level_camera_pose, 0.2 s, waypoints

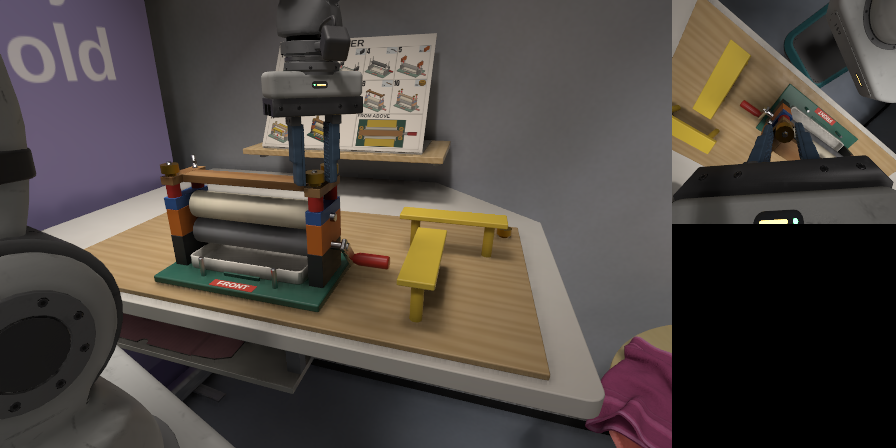R -29 117 477, -1 100 -1, -92 -2 -40, 31. Camera 299, -1 36 93, 100 2 0
R493529369499600499408498460031

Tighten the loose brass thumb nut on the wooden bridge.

R493529369499600499441499419031
